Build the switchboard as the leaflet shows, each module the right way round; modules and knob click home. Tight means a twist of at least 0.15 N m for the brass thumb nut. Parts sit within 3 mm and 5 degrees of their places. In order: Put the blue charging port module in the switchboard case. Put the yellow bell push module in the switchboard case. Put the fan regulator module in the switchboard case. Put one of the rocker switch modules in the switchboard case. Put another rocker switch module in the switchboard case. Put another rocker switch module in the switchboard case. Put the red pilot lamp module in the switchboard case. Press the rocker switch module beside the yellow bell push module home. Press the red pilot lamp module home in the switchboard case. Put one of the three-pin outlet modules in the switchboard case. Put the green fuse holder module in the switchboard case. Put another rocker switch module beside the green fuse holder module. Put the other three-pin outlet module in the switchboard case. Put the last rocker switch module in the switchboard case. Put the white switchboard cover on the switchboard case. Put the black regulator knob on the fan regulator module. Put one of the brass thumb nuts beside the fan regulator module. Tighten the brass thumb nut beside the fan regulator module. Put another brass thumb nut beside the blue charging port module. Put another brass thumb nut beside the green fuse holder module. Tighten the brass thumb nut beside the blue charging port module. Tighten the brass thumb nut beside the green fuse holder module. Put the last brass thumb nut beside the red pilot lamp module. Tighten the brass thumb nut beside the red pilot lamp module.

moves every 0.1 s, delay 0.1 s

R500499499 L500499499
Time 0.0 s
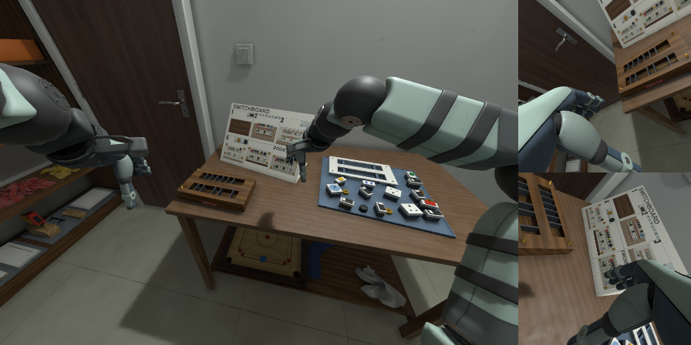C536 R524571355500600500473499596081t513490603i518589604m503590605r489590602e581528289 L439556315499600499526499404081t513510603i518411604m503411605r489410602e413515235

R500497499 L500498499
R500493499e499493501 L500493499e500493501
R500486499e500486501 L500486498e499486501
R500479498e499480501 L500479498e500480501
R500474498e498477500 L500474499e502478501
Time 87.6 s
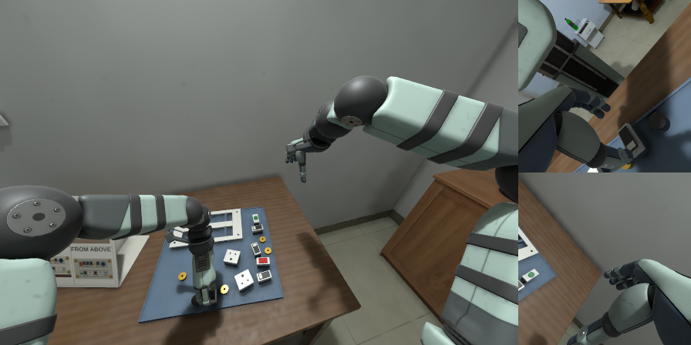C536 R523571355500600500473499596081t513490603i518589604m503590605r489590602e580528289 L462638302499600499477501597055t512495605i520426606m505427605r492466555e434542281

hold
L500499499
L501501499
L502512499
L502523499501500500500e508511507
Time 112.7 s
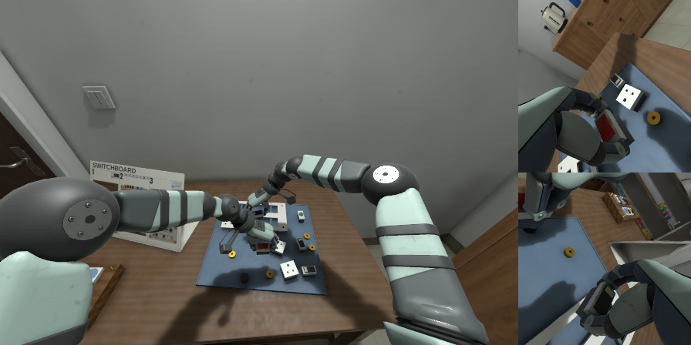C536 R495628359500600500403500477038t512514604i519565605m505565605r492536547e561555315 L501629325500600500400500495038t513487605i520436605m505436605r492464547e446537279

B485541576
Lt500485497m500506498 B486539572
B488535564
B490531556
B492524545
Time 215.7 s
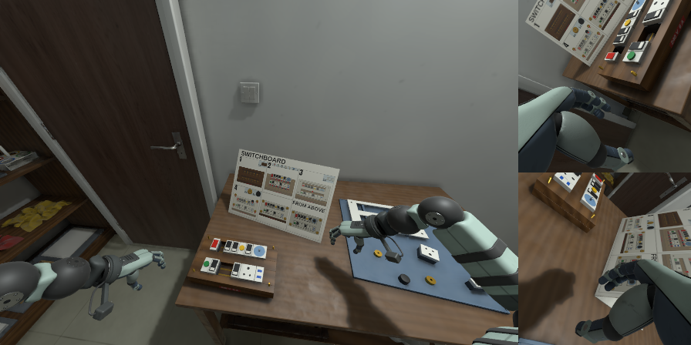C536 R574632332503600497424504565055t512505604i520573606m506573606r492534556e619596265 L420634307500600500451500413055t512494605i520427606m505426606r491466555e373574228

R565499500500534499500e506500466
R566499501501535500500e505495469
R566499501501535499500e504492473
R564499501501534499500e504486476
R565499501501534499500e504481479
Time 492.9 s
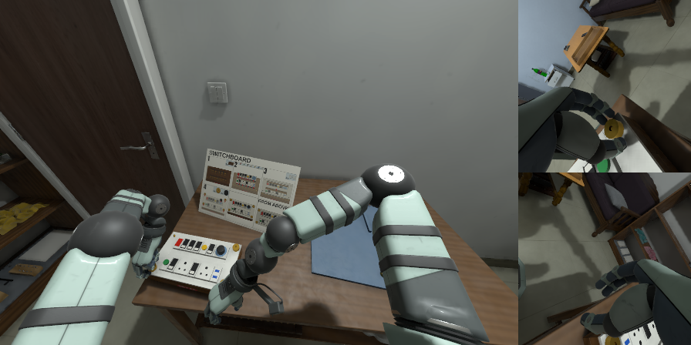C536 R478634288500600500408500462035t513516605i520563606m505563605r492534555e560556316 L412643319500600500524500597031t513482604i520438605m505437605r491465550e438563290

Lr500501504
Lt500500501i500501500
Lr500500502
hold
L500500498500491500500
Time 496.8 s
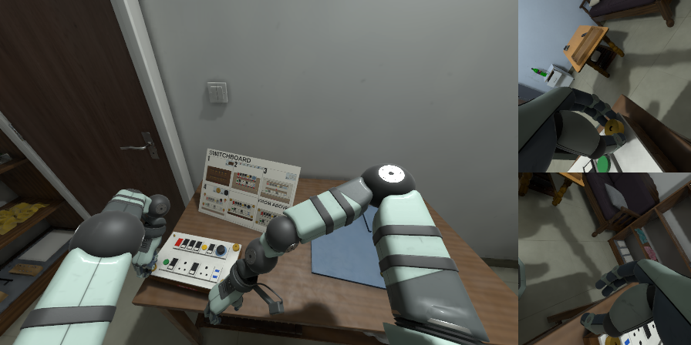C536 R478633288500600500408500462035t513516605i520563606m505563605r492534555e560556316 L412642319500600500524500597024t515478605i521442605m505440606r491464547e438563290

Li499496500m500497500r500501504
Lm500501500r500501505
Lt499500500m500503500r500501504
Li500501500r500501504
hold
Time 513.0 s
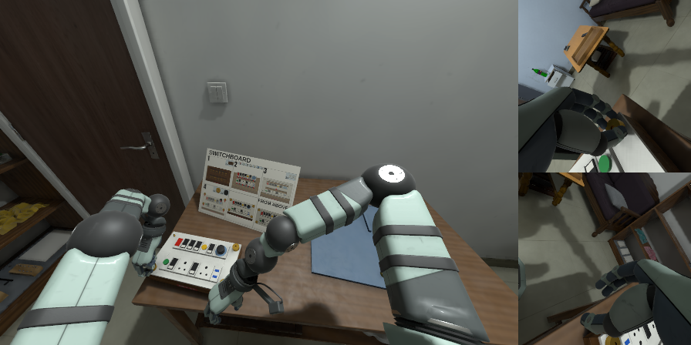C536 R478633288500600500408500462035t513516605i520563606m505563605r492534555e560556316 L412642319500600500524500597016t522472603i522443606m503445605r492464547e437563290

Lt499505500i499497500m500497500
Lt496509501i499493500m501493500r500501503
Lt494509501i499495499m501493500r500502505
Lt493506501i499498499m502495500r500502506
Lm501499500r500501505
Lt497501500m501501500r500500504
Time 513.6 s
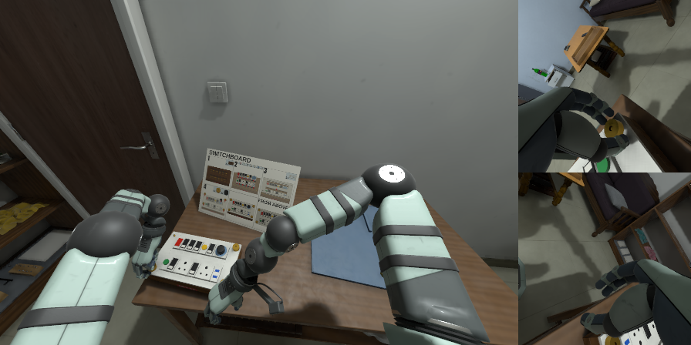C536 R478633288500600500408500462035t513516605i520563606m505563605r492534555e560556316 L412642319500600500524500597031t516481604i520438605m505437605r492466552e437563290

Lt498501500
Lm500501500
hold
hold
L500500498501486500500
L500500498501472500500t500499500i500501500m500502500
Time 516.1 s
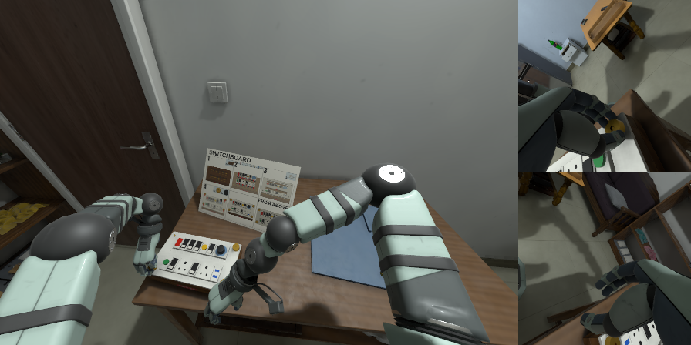C536 R478633288500600500408500462035t513516605i520563606m505563605r492534555e560556316 L412642319500600500511500599015t518473604i520444605m505445605r492466550e434563290

Lt494478490i498516494
Lt492480491r500499498
Lt497485494i499511497m500509496r500499499
L498502499t499495498i500503499m500503499r500500501
Lt501500500i500499500m500499500r500501501
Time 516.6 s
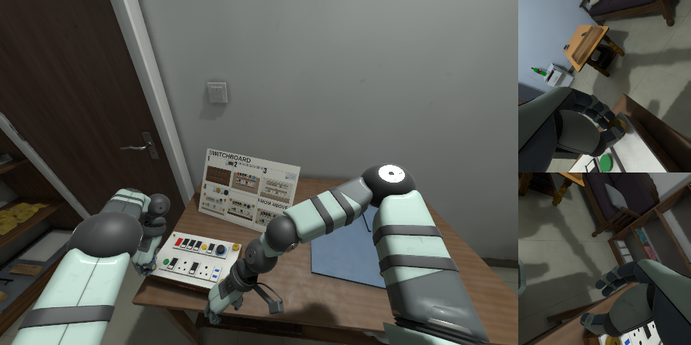C536 R477633288500600500408500462035t513516605i520563606m505563605r492534555e560556316 L412642319500600500524500597012t519469602i519443605m504446605r492464548e437563290

Lt500501500i500499500
Lt500502500i500499500m500499500
L498502498500500500500m500499500
Lt500505501i500497500m500497500
Lt498510502i500495500m500494500r500500502
Lt495514503i500496500m501494500r500501505
Lt493516502i500499500m501496500
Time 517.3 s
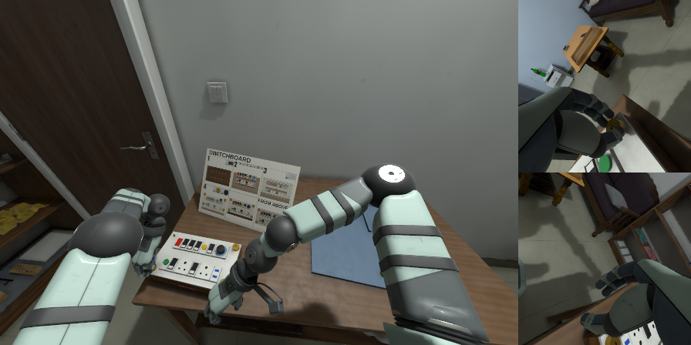C536 R478633288500600500408500462035t513516605i520563606m505563605r492534555e560556316 L412642319500600500524500597022t519474603i519438606m504440605r492465549e437564290

Lt494509501i500502500m501500500r500501505
Lt497502500
Lt499498500r500500502
hold
hold
R512495503500493500500 L500492498
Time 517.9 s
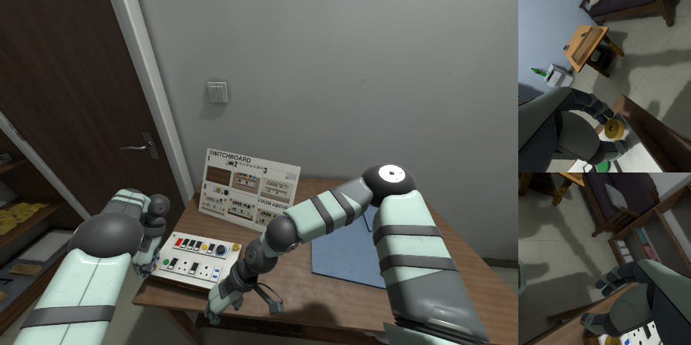C536 R478633288500600500408500462035t513516605i520563606m505563605r492534555e560556316 L412642319500600500524500597031t512483604i519439606m505439605r492466555e437564290

R527490508500484500500 L500485498
R543486513500476500500 L501479498
R553484517500470500500 L502479498
R558483518500467500500 L501486498
R560484518500468500500e527490482
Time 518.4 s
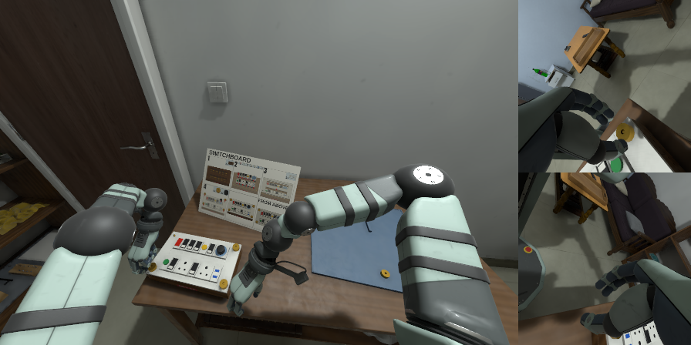C536 R496627294500600500428500431035t513516605i520563606m505563605r492534555e578551309 L412634319500600500524500597031t513483604i519439606m505439605r492466555e436558288

R562489517500472500500
R563494515499478500500
R563499512500486499500
R561502509500492499500
R547504506
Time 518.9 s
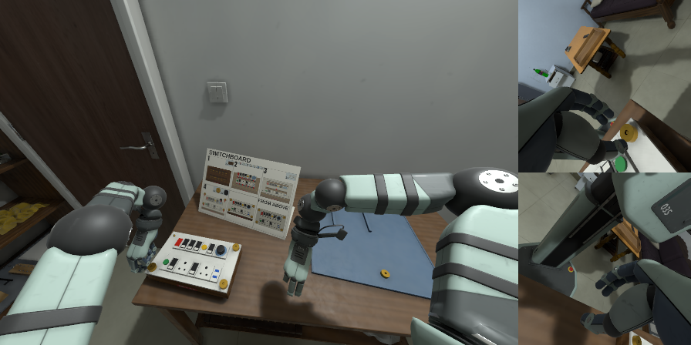C536 R529624303499600500460500408035t513516605i520563606m505563605r492534555e592548298 L412634319500600500524500597031t513483604i519439606m505439605r492466555e436558288

R530503504e510503493
R522503503
R519503502500499499500e501494495
R518503501e490474491
R519502501e478458487
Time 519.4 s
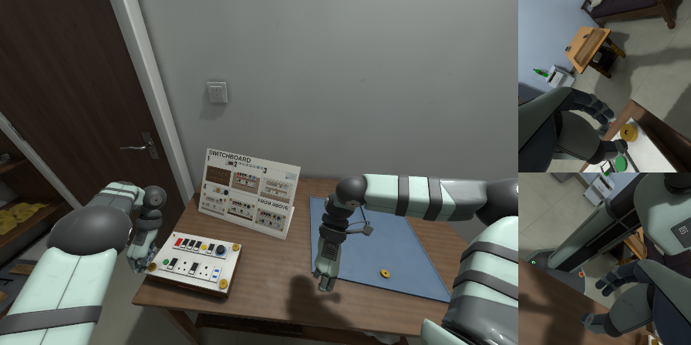C536 R544626305499600499463499407035t513516605i520563606m505563605r492534555e594544293 L412634319500600500524500597031t513483604i519439606m505439605r492466555e436558288

R525502503501502499500e469452486 Le502499500
R533503504501504500500e463457488
R539504505500505500500e463468494
R544505507500509500500e473484500
R552506511500516500500e491497504
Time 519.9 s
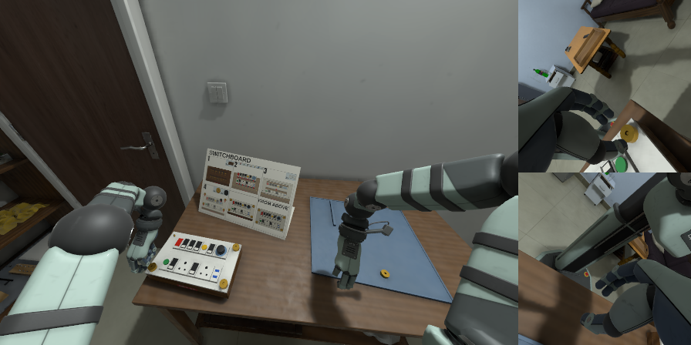C536 R560628308500600500458499409035t513516605i520563606m505563605r492534555e578526288 L412634319500600500524500597031t513483604i519439606m505439605r492466555e437557288

R560507513501524500500e510508504
R563507514500531499500e526517500
R563508514500534499500e537524496
R561511514500535500500e543530492
R551518512500530500500
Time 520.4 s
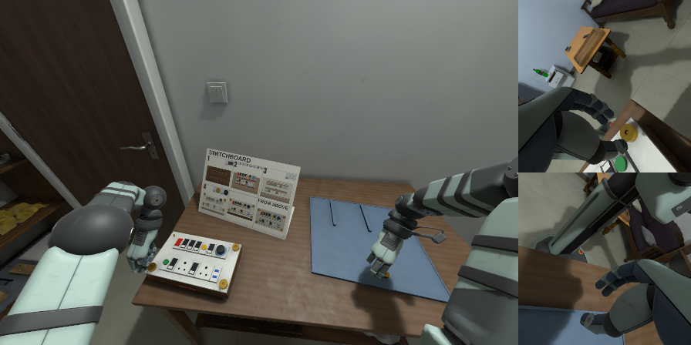C536 R591632316500600500419500441035t513516605i520563606m505563605r492534555e592535287 L412634319500600500524500597031t513483604i519439606m505439605r492466555e436557288

R532526507500519499500
R514524503500510499500
R503513501
hold
hold
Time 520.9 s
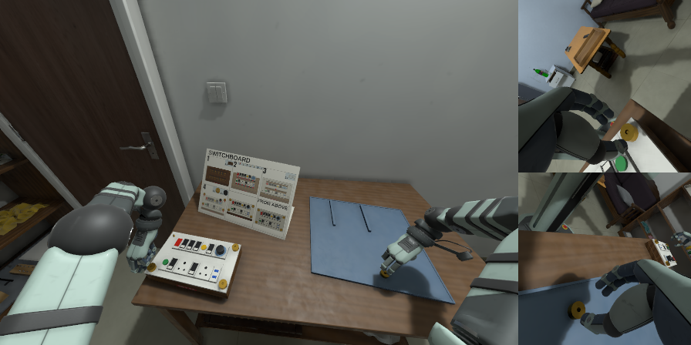C536 R603642320500600500407499464035t513516605i520563606m505563605r492534555e600544286 L411634319500600500524500597031t513483604i519439606m505439605r492466555e436557288

hold
hold
R500499499
R499498499
hold
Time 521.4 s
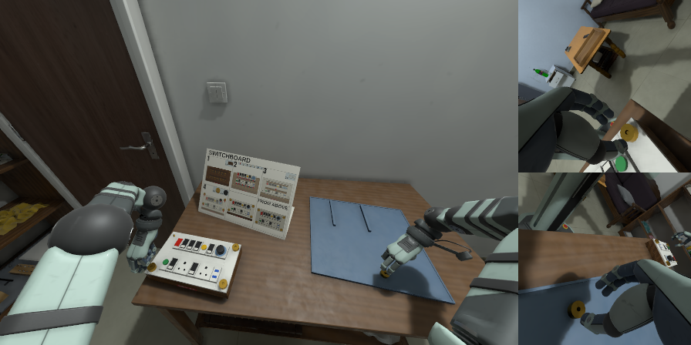C536 R603642320500600500407500463035t513516605i520563606m505563605r492534555e600544286 L411634319500600500524500597031t513483604i519439606m505439605r492466555e436557288

hold
hold
R499511500501500500500
R499524501
R499529501
R499525500
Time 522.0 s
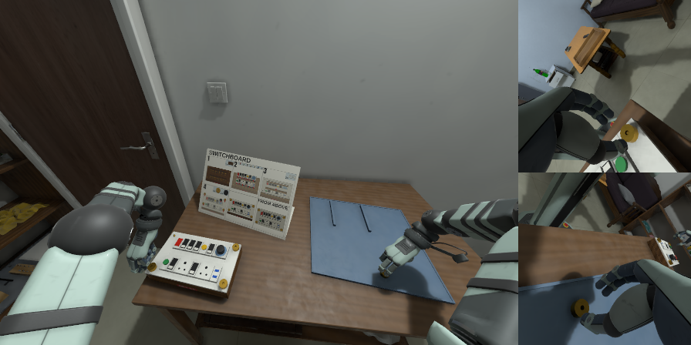C536 R603648321500600500407500463035t513516605i520563606m505563605r492534555e601550289 L411634319500600500524500597031t513483604i519439606m505439605r492466555e436557288

R499515499
R499504498
Rt500502500i500496500m500498500
Rt500506500i500493500m500495500
Rt500509500i500490500m500491500
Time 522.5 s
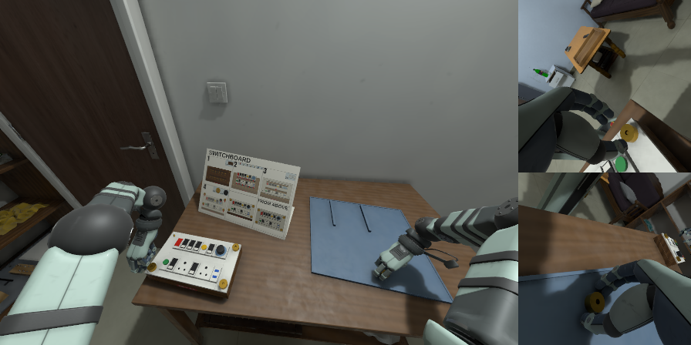C536 R603653321500600501407500463034t513516605i520562606m505562605r492534555e602552290 L411634319500600500524500597031t513483604i519439606m505439605r492466555e436557288

Rt500511500i499492499m500490500
Rt500505500i499492499m500495500
Rt500502500m500498500
Rt500506498m500497498
Rt501512496i499493498m500494497r500500498
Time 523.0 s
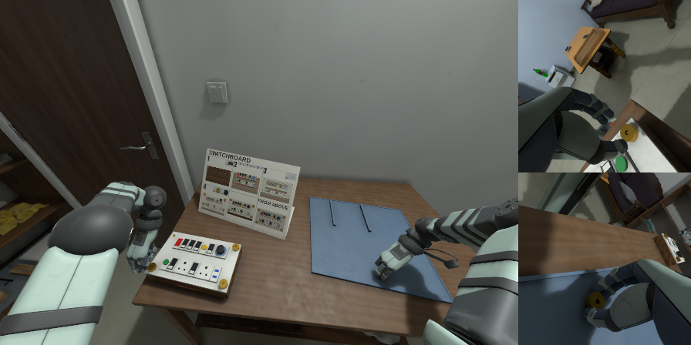C536 R603653321500600501407500463019t513522605i520554606m505554606r492534555e602552290 L411634319500600500524500597031t513483604i519439606m505439605r492466555e436557288

R500500499t502518494i499491497m499492496
Rr500500497
Ri498490497
Rr500500498
Rm500493498r500500498
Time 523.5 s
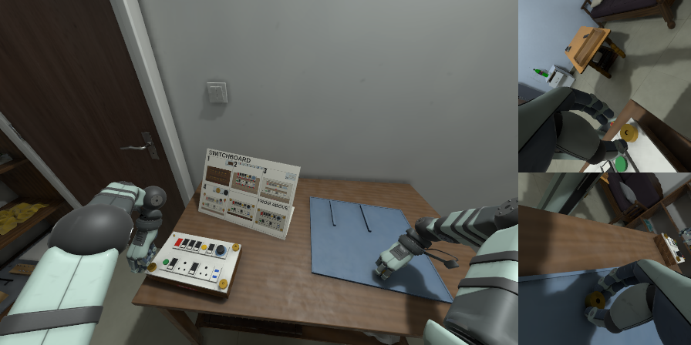C536 R603653321500600500407500463017t513524604i520554606m505553604r492534552e602552290 L411634319500600500524500597031t513483604i519439606m505439605r492466555e436557288

hold
Rr500500498
R499498499
R499488499t501517495r500500498
R499475499
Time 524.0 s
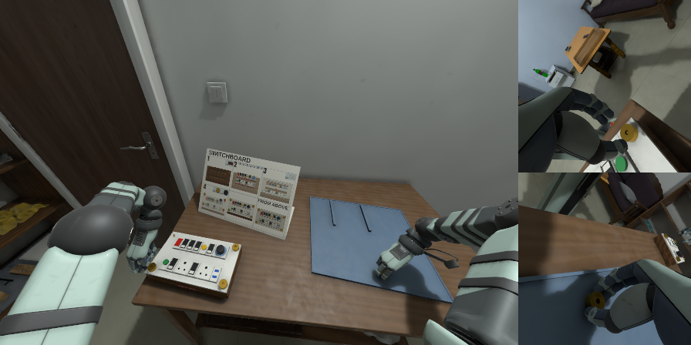C536 R603652321500600500407500463017t513524604i520554606m505553605r492534549e601551290 L411634319500600500524500597031t513483604i519439606m505439605r492466555e436557288

R499461499
R499454499r500501499
R499458498
R499468498
R500483499
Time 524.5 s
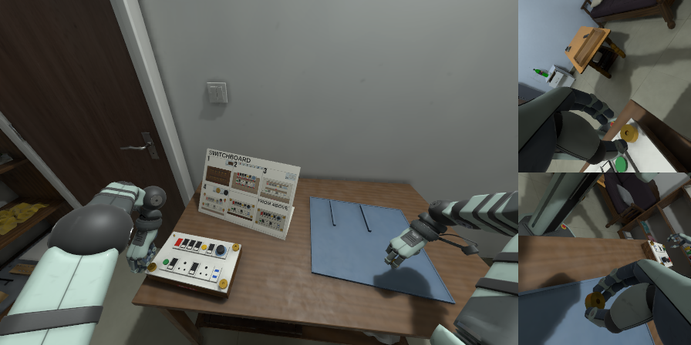C536 R603632321500600501407500463017t512524604i520554606m505553605r492535548e598539283 L411634319500600500524500597031t513483604i519439606m505439605r492466555e436557288

Rr500501499
hold
R499499499
hold
B501502506
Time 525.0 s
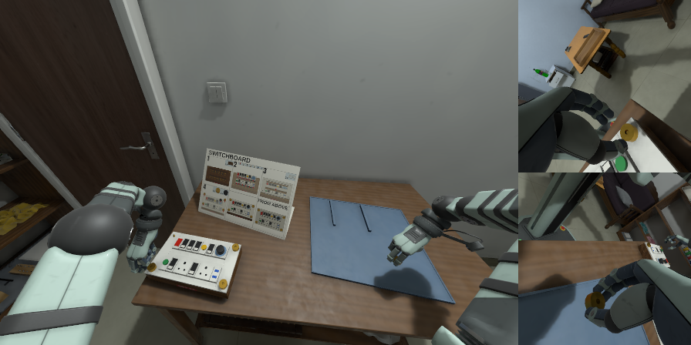C536 R603631321500600500407500463017t512524604i520554606m505553605r492536547e598538283 L411634319500600500524500597031t513483604i519439606m505439605r492466555e436557288

B501507518
B502512531
B503517543
B504521553
B505525563
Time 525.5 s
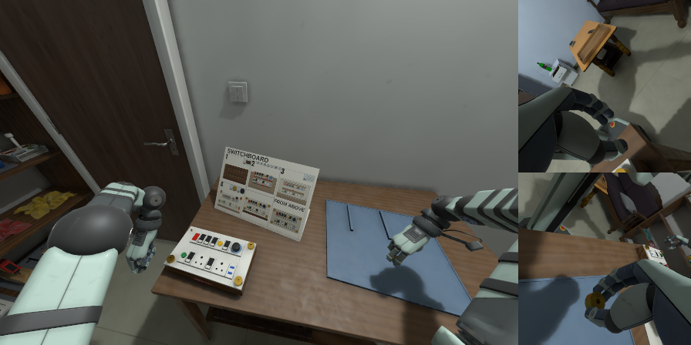C536 R603631321500600500407500463017t512524604i520554606m505553605r492536547e597538283 L411634319500600500524500597031t513483604i519439606m505439605r492466555e435557288

B505528571
B505530575
B505531579
B505531578
B504531578
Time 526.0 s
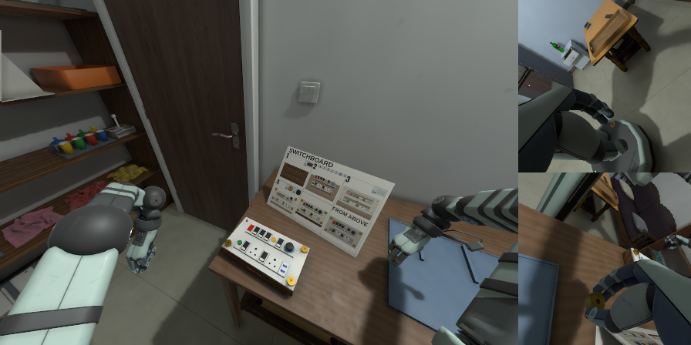C536 R603631320500600500407500463016t512524604i520554606m505553605r492536547e598538282 L411634318500600500524500597031t513483604i519439606m505439605r492466555e437557288

B504530576
B504527570
B504524562
B504521552
B503516541
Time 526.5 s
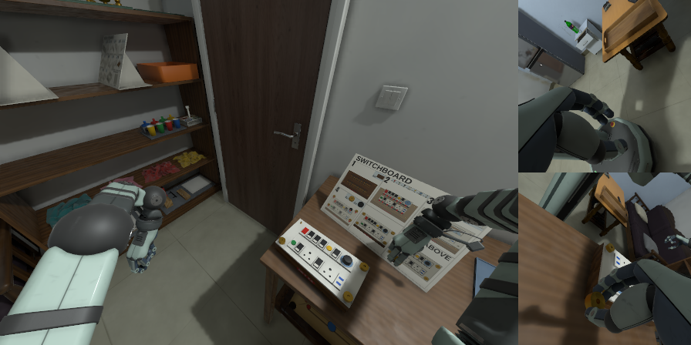C536 R604631321500600500407500463016t512524604i520554606m505553605r492536547e599538283 L412634319500600500524500597031t513483604i519439606m505439605r492466555e437557288

B502511529
B501506516
hold
hold
hold
